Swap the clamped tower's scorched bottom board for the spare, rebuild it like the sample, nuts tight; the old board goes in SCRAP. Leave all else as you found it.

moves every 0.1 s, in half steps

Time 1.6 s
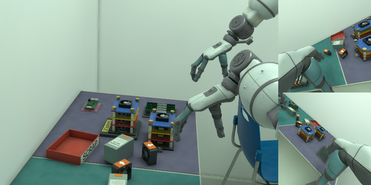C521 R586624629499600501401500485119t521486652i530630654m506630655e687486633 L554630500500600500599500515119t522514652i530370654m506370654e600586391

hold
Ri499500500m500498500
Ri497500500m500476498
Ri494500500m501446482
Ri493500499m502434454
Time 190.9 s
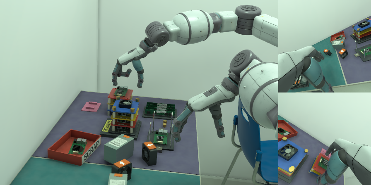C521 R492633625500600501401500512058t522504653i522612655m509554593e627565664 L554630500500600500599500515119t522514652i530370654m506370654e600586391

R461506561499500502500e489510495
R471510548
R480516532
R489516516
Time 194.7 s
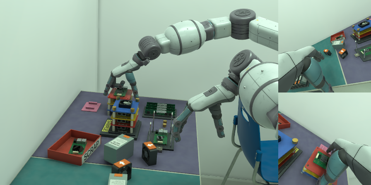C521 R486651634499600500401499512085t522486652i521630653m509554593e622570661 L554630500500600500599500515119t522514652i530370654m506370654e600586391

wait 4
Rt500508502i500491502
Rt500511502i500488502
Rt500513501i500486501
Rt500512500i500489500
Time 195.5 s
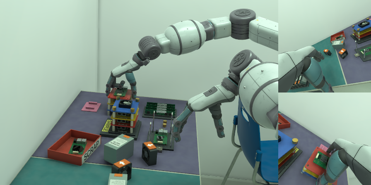C521 R486651634499600500401499512068t522497654i521617655m509554593e622570661 L554630500500600500599500515119t522514652i530370654m506370654e600586391

Rt500508500i500495500
Rt500501500
Rt500511501i501487501m500500497
Rt501522501i502475501m500499496
Rt501529500i502470499m500499496
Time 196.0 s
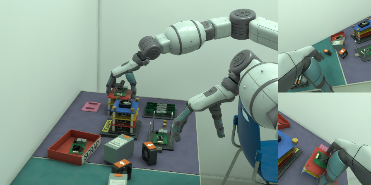C521 R486651634499600500401499512061t522502653i522611655m509554591e621570661 L554630500500600500599500515119t522514652i530370654m506370654e600586391

Rt501529500i502472499m500500496
Rt501532499i502471498m500500496
Rm500500496
Rt501531499m500500496
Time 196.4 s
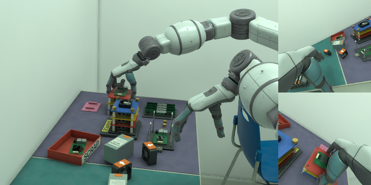C521 R486651634499600500401499512059t522502653i522609654m509554585e621570661 L554630500500600500599500515119t522514652i530370654m506370654e600586391

R500498500t501529499i502475499m500500496
R500492500t501527500i502477500m500500496
R500486500t501524500i502479500
R500478500t500522500i501481500m500501498
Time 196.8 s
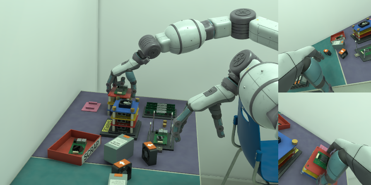C521 R486649634499600500401499512059t522502653i522610655m509554581e622570661 L554630500500600500599500515119t522514652i530370654m506370654e600586391

R500470500t501522500m500502498
R500464500
R501466498
R501480498t501521500i502482500
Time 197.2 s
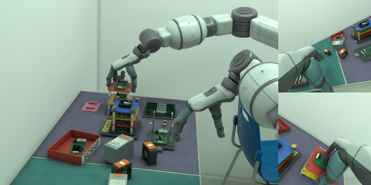C521 R486643634499600500401499512060t522502653i521610655m509556579e623568662 L554630500500600500599500515119t522514652i530370654m506370654e600586391

R500494500t501520500
Rt500519501i501483501
Rt501517501i501485501
R500490500t500514501i500488501
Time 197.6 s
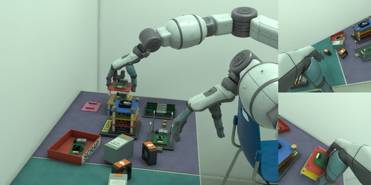C521 R486642634499600500401499512061t522502653i522611655m509556579e623568662 L554630500500600500599500515119t522514652i530370654m506370654e600586391

R502466499t501519501i501482500
R505446491t501529500i502472499e511494505
R516444475t501531499i502471498
R528454456t501530499
